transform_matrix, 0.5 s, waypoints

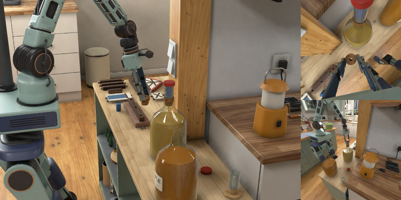R 457 122 242, 23 -12 -97, -51 -86 -2, 40. Base. Camera 38 -1557 946, 24 89 -39, 97 -26 0
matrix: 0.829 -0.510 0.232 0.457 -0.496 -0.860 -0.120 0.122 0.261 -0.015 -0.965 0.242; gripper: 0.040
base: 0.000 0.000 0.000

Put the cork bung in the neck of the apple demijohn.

matrix: 0.828 -0.513 0.226 0.443 -0.497 -0.858 -0.128 -0.052 0.259 -0.007 -0.966 0.336; gripper: 0.031
